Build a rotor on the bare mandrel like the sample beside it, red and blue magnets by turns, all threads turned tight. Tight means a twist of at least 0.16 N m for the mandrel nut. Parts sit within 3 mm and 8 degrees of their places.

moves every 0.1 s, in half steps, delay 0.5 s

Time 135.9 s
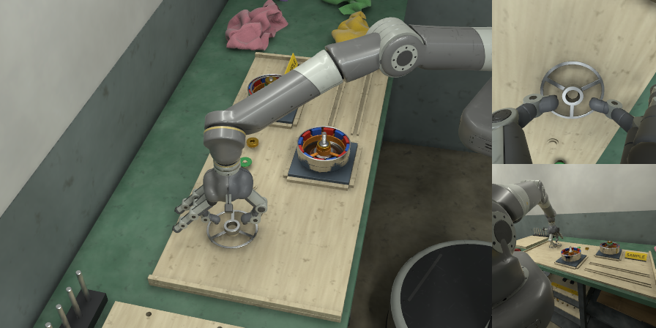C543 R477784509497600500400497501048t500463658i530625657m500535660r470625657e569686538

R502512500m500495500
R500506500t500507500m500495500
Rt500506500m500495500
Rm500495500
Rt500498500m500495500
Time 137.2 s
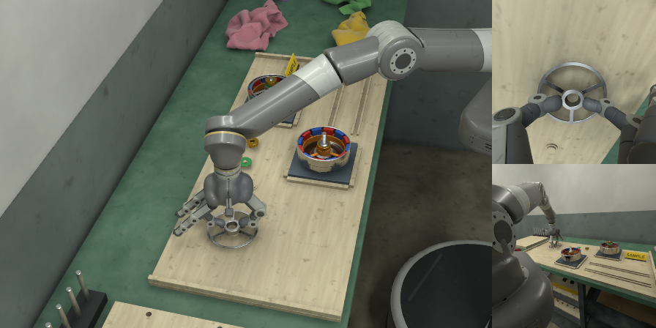C543 R477787509497600500400497501031t500470658i530624657m500524660r470624657e569688538

R543412542i500492505r500492505
R558422556i500492505r500492505
R569438569i500492505r500492505
R581458580i500492505r500493504
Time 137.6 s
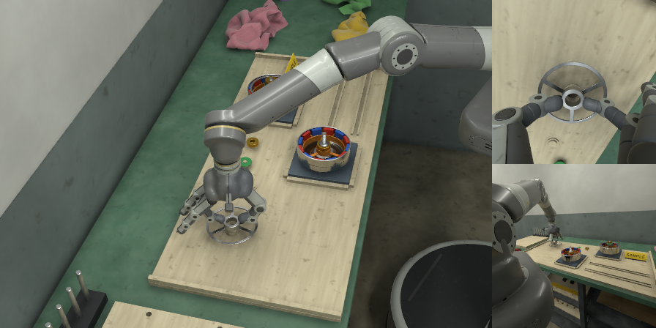C543 R478782510497600500400497501030t500470658i530614665m500524660r470614666e569685539

R587478588
R591490591
R593496591
R593498591i500500499r500498500e562444532
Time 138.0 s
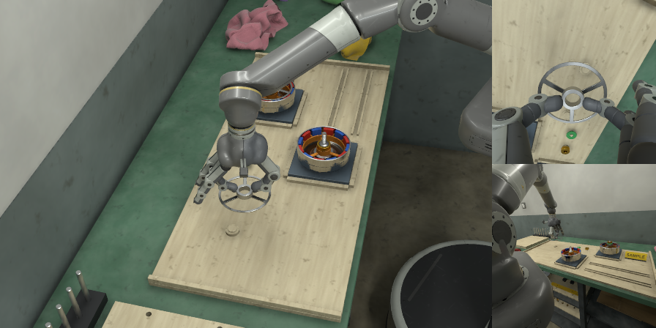C543 R488764520496600500400496501030t500470658i530604672m500524660r470604672e577663545

R593498591
R591500591i500500499r500498501
R584500585i500497501r500498501
R571500571
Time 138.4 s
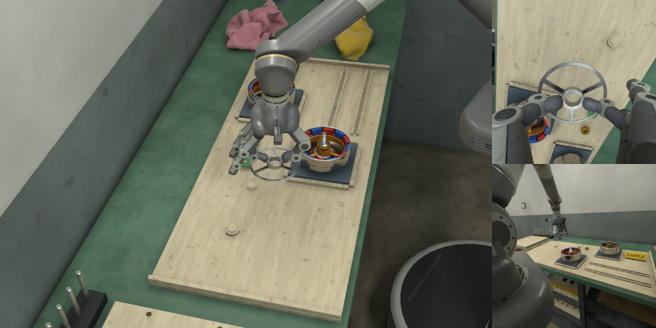C543 R507760539496600499400496501030t500470658i530598676m500524660r470599675e592643555

R551502550
R527508525
R510510511
R501506502
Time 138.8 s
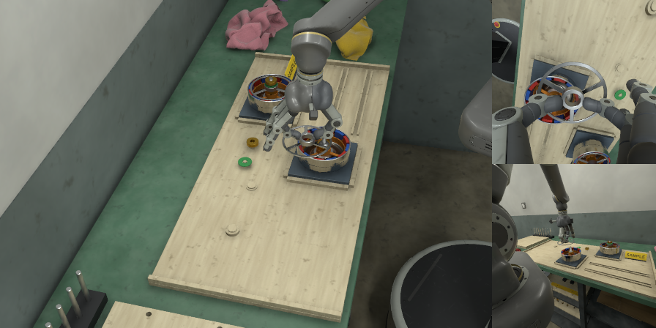C543 R527760559496600499400496501030t500470658i530597675m500524660r470597676e606631563

R500500500502500499500
R500498500
hold
hold
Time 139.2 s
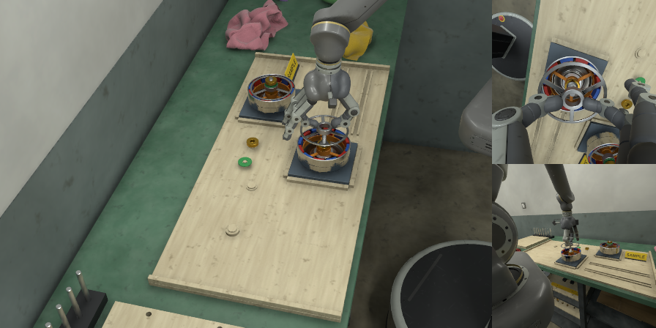C543 R537761568497600499400497501030t500470658i530595676m500524660r470595676e614627567

R500512500
R500526500500498500500
R498538500
R500542502
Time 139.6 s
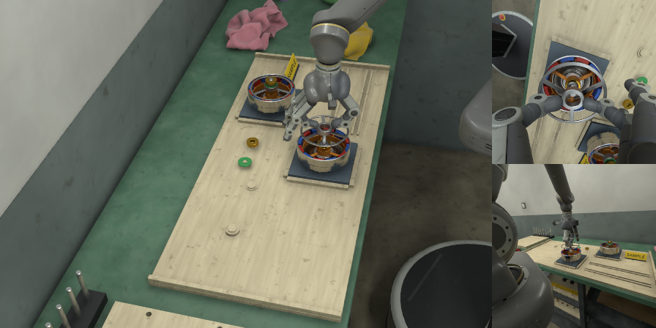C543 R537761568497600500400497501030t500470658i530595676m500524660r470595676e613627567

R502534500
R500520500
hold
hold
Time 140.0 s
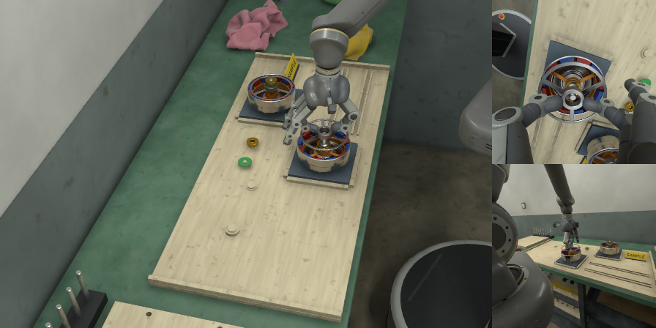C543 R537765568498600500400498500030t500470658i530595676m500524660r470595676e611628567

hold
R500500500t500506498m500492497
Rt500502499m500497499
Rt500499500m500501500
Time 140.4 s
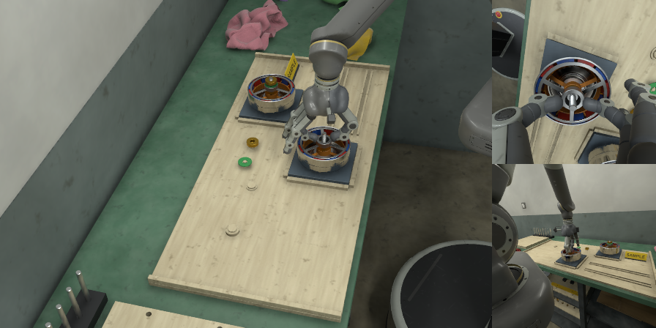C543 R537772568498600500400498500030t500470658i530595676m500524660r470595676e607631568

Rt500497500m500502500
Rt500496500m500504500
Rt500493500i500509496m500509500r500508496
Ri500517491m500508500r500517491
Rt500497500i500517490m500506500r500519488
R502498500i500516489r500516489
R502486500i500514489r500514490
R498474501i500511492
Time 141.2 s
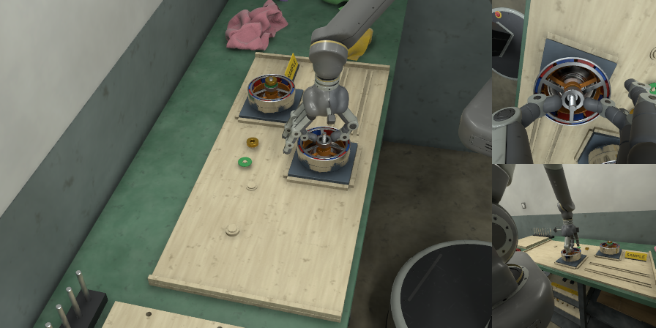C543 R537772568497600500400497500034t500468658i530595676m500526660r470595676e606631568

R489460501498496500500i500507495r500506495
R477456500498492500500
R451470500500484500500
R426488500500476500500r500501499
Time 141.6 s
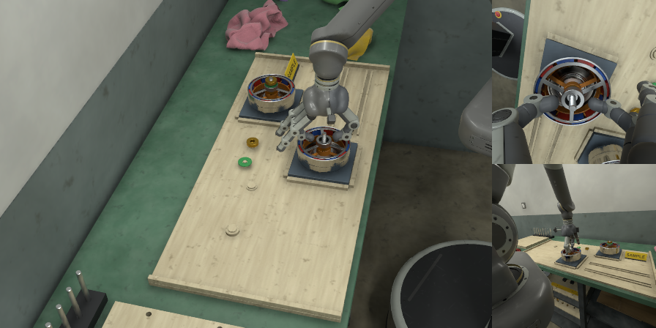C543 R537772568497600500400497500047t500464658i530613666m500534660r470614665e607631568

R404500503500472500500
R392508504500468500500i500500499
R390526501500466502500
R390548501500466502500i500501499
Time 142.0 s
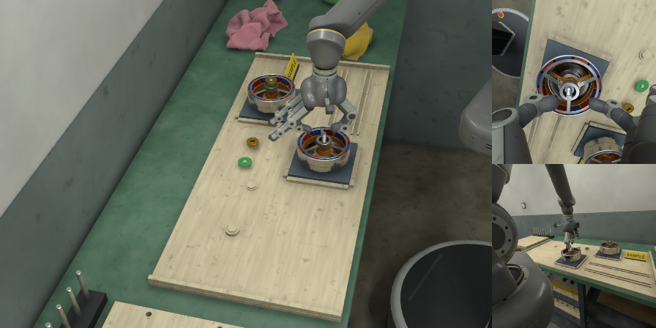C543 R534764568497600500400497497047t500464658i530624657m500534660r470623658e610629568

R394566502501466502500
R402576502501470502500
R423570501500478502500
R449558499499484504500
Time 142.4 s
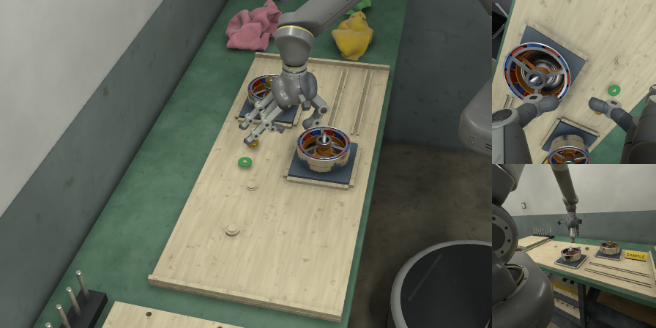C543 R515763569498600499403498475047t500464658i530624658m500534660r470624657e597638571

R475540500
R492524500
hold
hold
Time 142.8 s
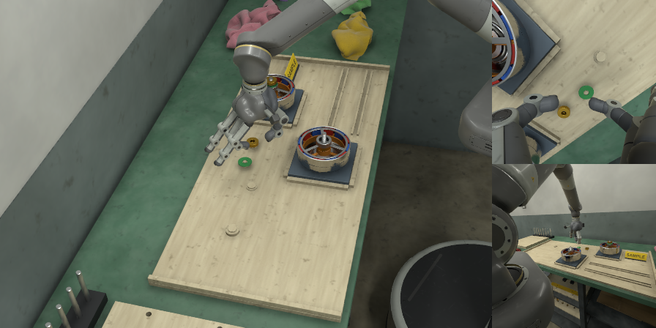C543 R491776569499600499412499452047t500464658i530625656m500534660r470624657e579659573

R502500499
R502500500500498500500
R500500500
hold
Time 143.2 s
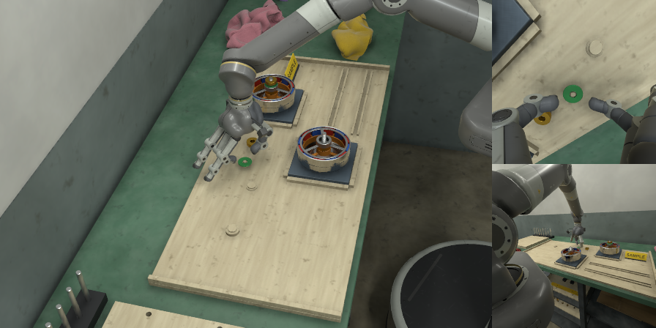C543 R484786569498600498416498446047t500464658i530625657m500534660r470624657e572670574

hold
hold
hold
hold
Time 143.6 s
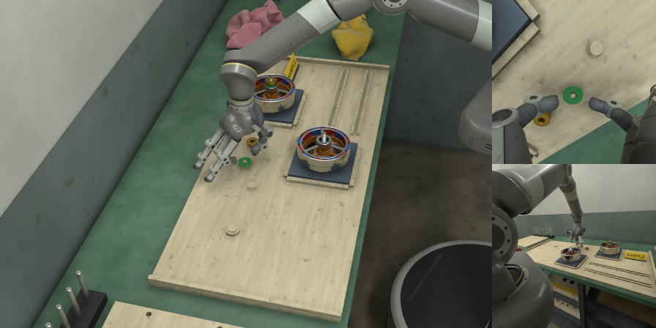C543 R484786569498600498416497445047t500464658i530625657m500534660r470624657e573669574

hold
R502508499t500504500m500495500
R502516499
R500518498m500495500
R500512500t500506500m500495500
Rm500495500
Rt500505500m500495500
Rt500504500m500495500
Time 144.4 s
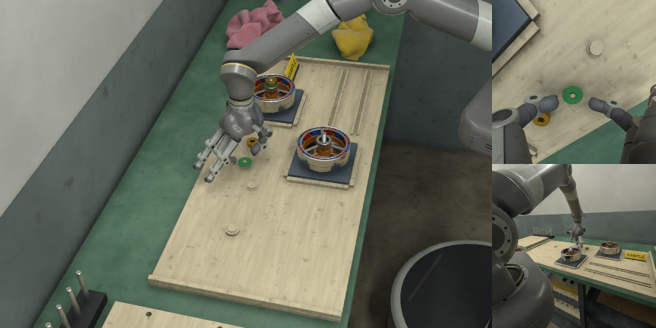C543 R484787569498600498416497445046t500464658i530625657m500533660r470624657e572670574

R500500500m500495500
Rt500499499m500498499
Rt500501498i500497503m500495497r500497502
Rt500503497i500493506m500492496r500493506
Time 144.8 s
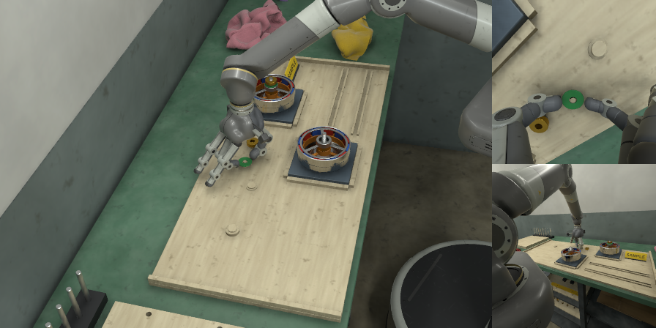C543 R484790569498600498416497445033t500470658i530625657m500526660r470624657e572671574

Rt500505497i500493506m500492496r500492506
Rt500506498i500492506m500491497r500492506
R500496500i500492506m500491496r500492506
R500482500i500492506r500492505
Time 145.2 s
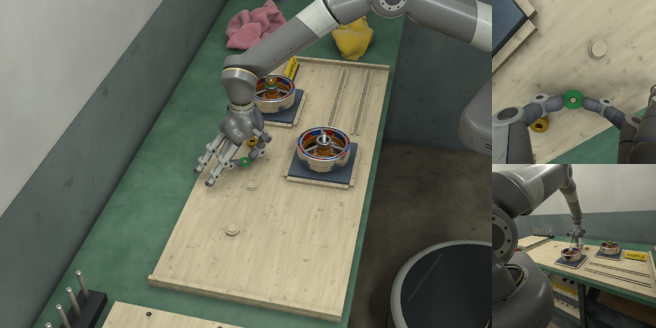C543 R484790569498600498416497445028t500472659i530625657m500523661r470624657e572671574

R504464499i500492505r500492505
R516440500i500492505r500492505
R533420500i500492505r500492505
R564412500i500492505r500492504
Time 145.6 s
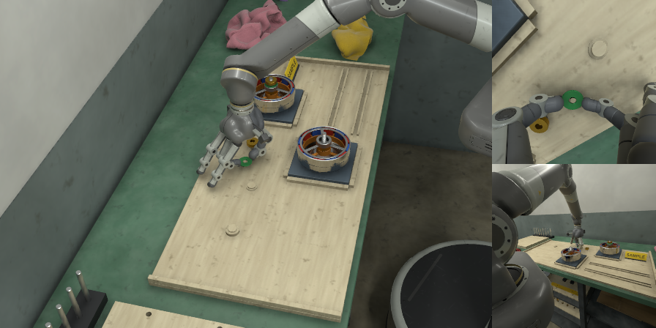C543 R484790569498600498416497445028t500472658i530618663m500523660r470616664e572671574

R593416499r500492504
R612436499r500493503
R622460498
R624484498
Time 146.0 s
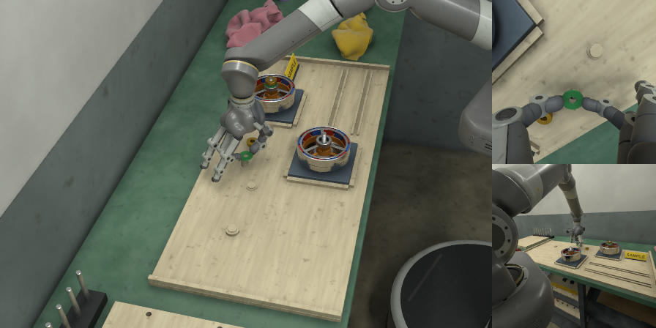C543 R485784569498600498416497445028t500472658i530608669m500523660r470608669e575666574

R622496498
R608500498
R585502499
R550508498
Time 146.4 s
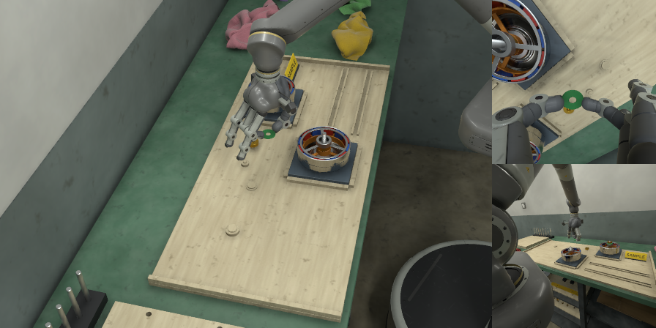C543 R504765569497600499416496445027t500472658i530600675m500523660r470597675e591644574

R521514499
R506512500
hold
hold
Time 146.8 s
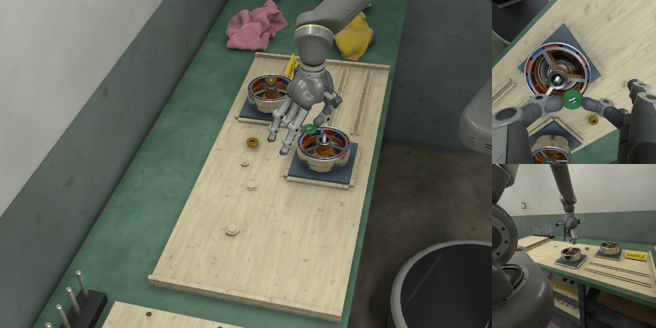C543 R530762568496600499416496445027t500472658i530600675m500523660r470595676e608630573

hold
hold
R500508500
R500518500498500500500
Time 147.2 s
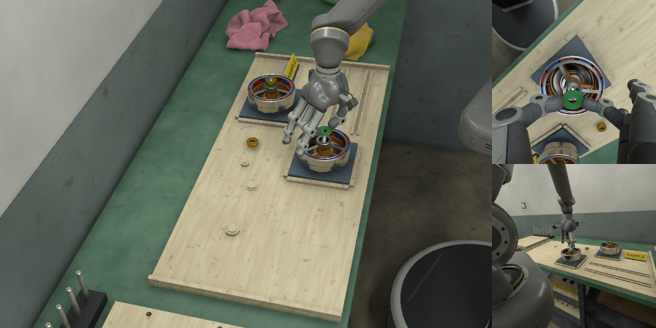C543 R537764568497600498416497445027t500472658i530600675m500523660r470595676e612628573

R498524500
R500526500
R500520500
R500514500
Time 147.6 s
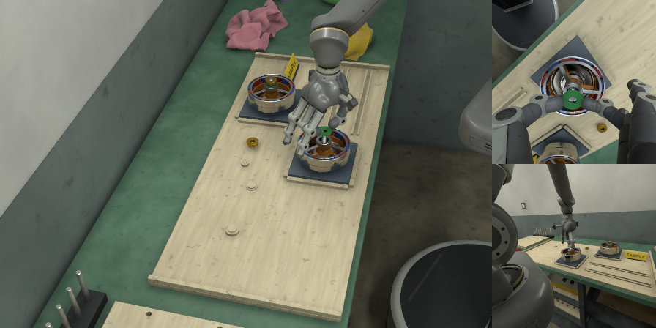C543 R537765568498600498416497445027t500472658i530600675m500523660r470595676e611628573

hold
hold
R502500500
hold
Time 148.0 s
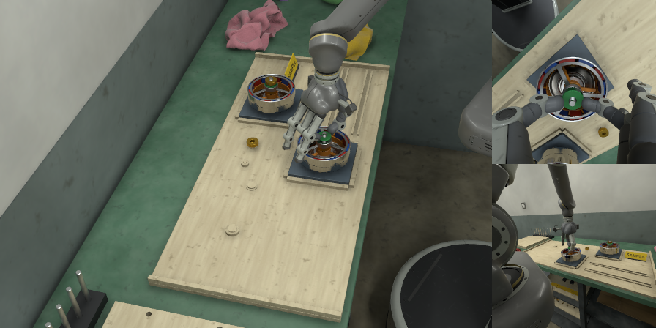C543 R537769568498600498416497445027t500472658i530600675m500523660r470595676e608630574

Rt500504499m500492497
Rt500501500m500497499
Rt500499500m500501500
Rt500498500m500502500
Rt500496500m500504500
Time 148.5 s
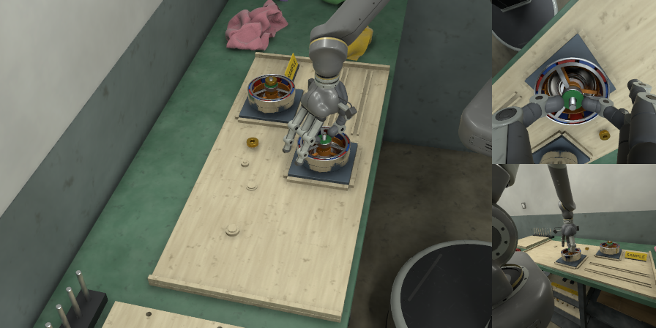C543 R537771568498600498416497445027t500472658i530600675m500523660r470595676e607631574

Rt500495501m500505500
Rt500492501i500512492m500508500r500513493
Rt500496500i500518488r500520489
Ri500519487
Ri500514490r500516489
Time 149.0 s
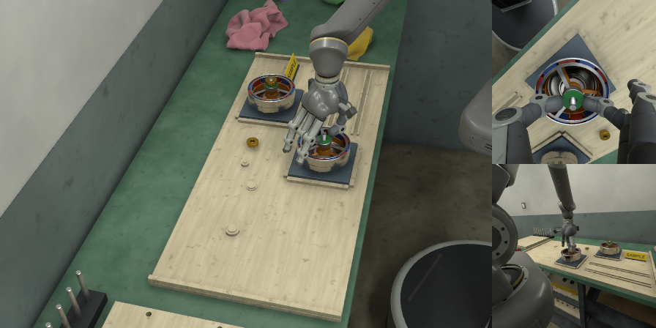C543 R537771568498600498416497445029t500471658i530600675m500523660r470595676e607631574

R500498500i500508493r500511492
R500486500i500504496r500509493
R498476501i500503497
R490482506
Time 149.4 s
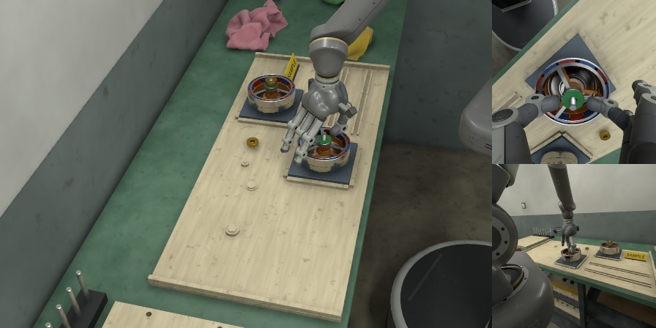C543 R537771568498600498416497445042t500465658i530609669m500531661r470606670e607631574

R477492511500502500500r500501499
R445498523500504500500
R417500537500506500500
R398502546500508500500
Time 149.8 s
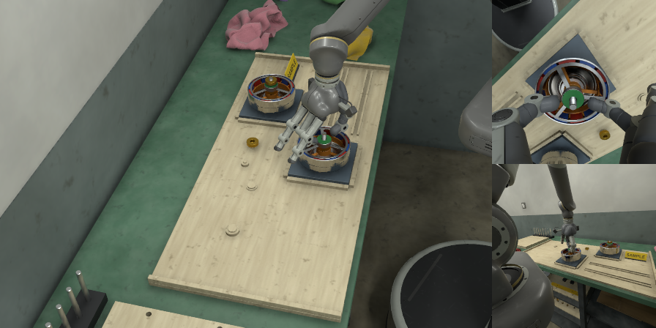C543 R537770568498600498416497445044t500465658i530622659m500532661r470622659e608631574

R389508548502508500500
R384528549502508500500
R387550548502508500500
R404566544502506500500
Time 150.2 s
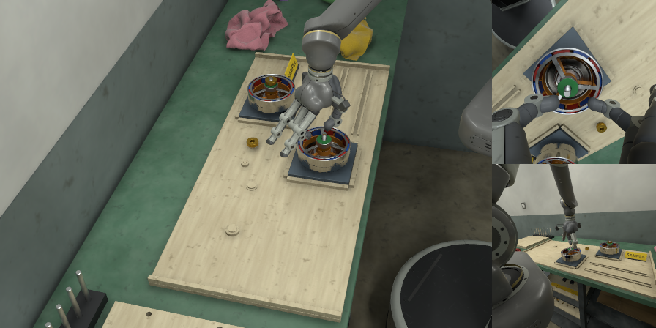C543 R531767570498600498416497446044t500465658i530624657m500532661r470624657e606632575

R426566533501506502500
R456550518
R482530508
R495514503
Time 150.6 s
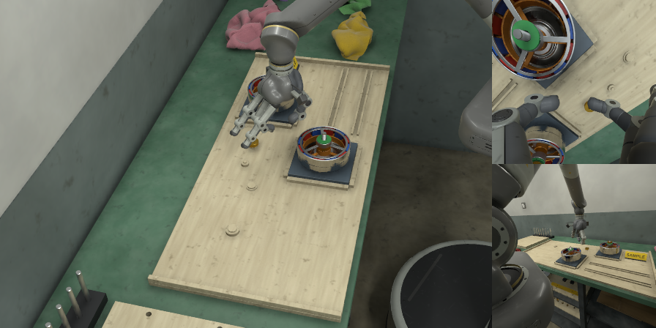C543 R507770581499600498412498452044t500465658i530624657m500532661r470624657e590646580

hold
hold
hold
R500508498t500502500m500495499
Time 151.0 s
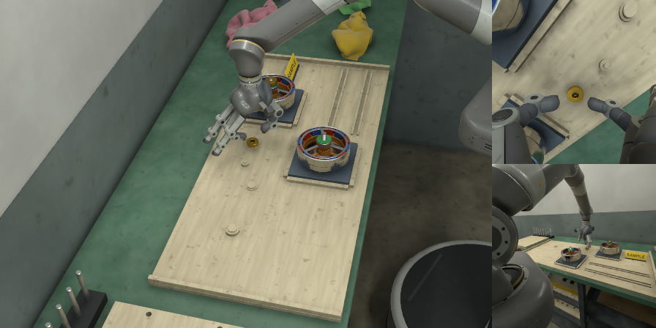C543 R491783588500600499410499456044t500465658i530624657m500532661r470624657e576665582

R500516498t500503500m500494499
R500518500t500507500
R500512500m500495500
R500506500m500495500
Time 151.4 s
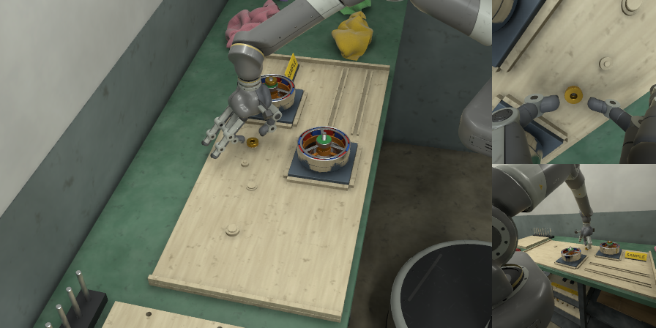C543 R490785589498600499410498456044t500465658i530624657m500532661r470624657e576666582

Rt500503500m500495500
Rt500503500m500495500
R502500500t500503500m500495500
Rt500504499m500500501
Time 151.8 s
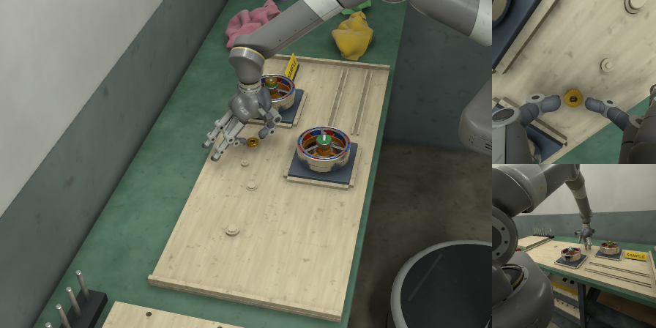C543 R490788589498600499410498456036t500468658i530624657m500527660r470624657e575667582

Rt500501499i500499501m500497499r500499501
Rt500502498i500495505m500495497r500495505
Ri500493506r500493506
Rt500503498i500493506m500494497r500493506
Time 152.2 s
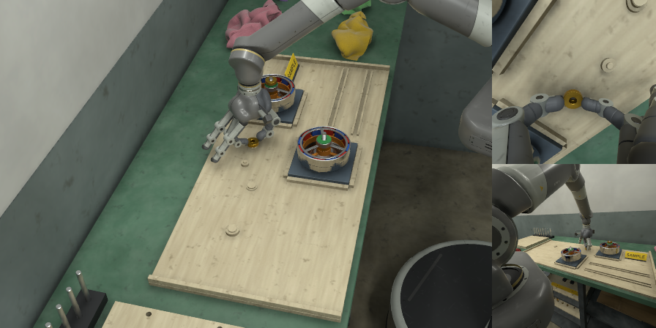C543 R490789588498600499410498456026t500473658i530624657m500522660r470624657e575668583

R500498500t500504499i500494504m500493498r500494504
R500482500t500505498i500493505m500492497r500494505
R502462500500498500500i500492506r500493505
R511436497500486500500t500506498i500492505m500491496r500492505
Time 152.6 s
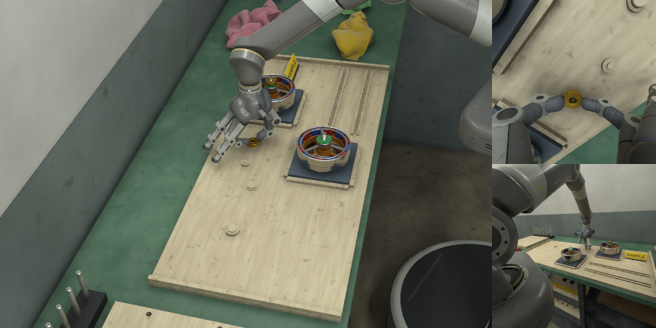C543 R490789589498600499410498456025t500473658i530622659m500521660r470622659e575667583

R521414491500468500500t500507497i500492505m500490495r500496503
R542406482500438500500i500493504r500501499
R560410474500412500500i500492504e561422505
R569432472500398498500
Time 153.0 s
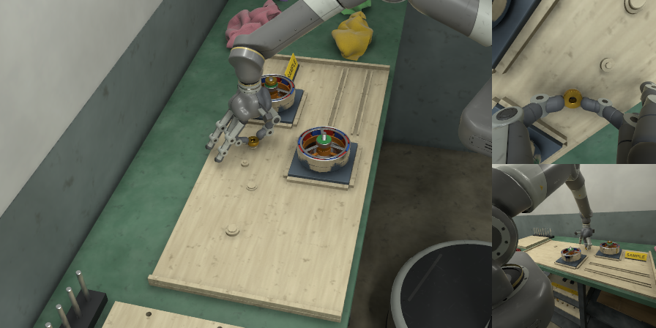C543 R490786588498600499411498455025t500473658i530613666m500521660r470615665e575667582

R571458471500394498500i500494503r500497502
R571482471500394498500i500495503r500494503
R571494471500394498500
R570500468500394498500
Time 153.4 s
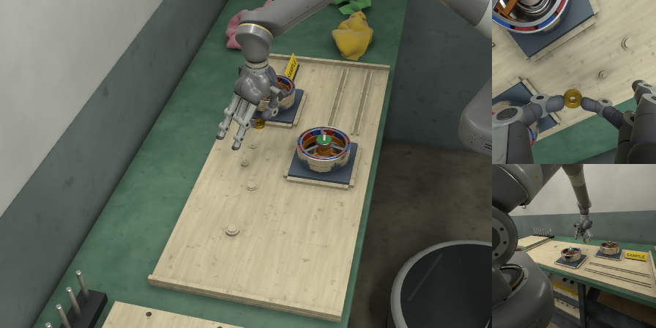C543 R497768586498600499432498427025t500473658i530604672m500521660r470607671e584655583

R570502468500394498500i500499500r500495502
R571500471500394498500r500494503
R569498470500396498500
R565500473500406498500r500495502
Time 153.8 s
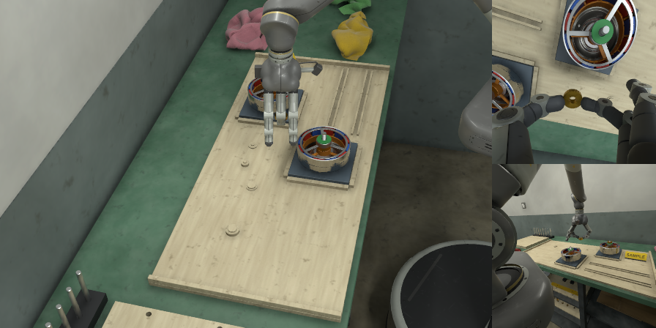C543 R512760579499600499506499400025t500473658i530597676m500521660r470604672e597641586

R553502476499420498500
R533508485499448498500
R514514495500476500500
R505510497
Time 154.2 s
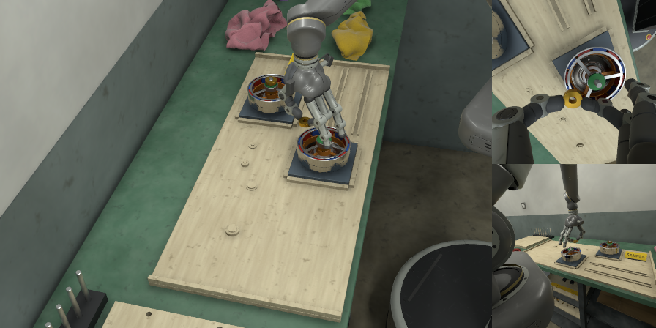C543 R528760572500600499577499437025t500473658i530595676m500521660r470598675e606635589

R502502499499500498500
hold
hold
hold
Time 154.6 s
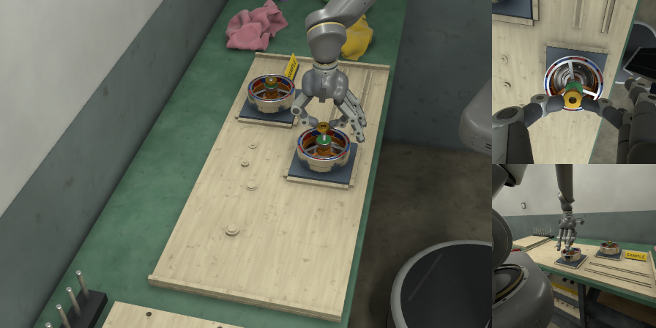C543 R538761568501600500598499483025t500473658i530595676m500521660r470594676e612632591

hold
R500500500504500501500
R500504498506500501500
R502510499
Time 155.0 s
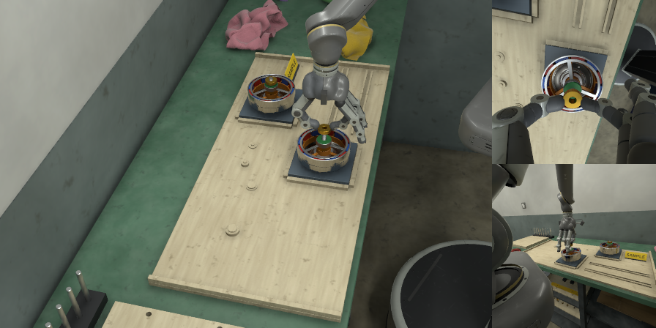C543 R538762568502600500599498484025t500473658i530595676m500521660r470594676e611632591

R502516500
R501518502
R500514500
R500506498
hold
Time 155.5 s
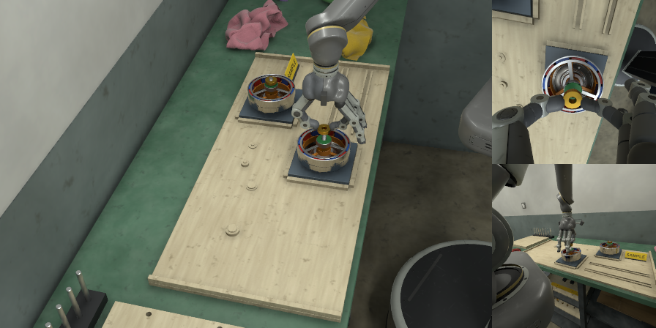C543 R538763568501600502599499484025t500473658i530595676m500521660r470594676e611632590

hold
R500502500500530500500t500508497m500487494r500501500
R500502500500562500500i500499500
R500502500500584500500
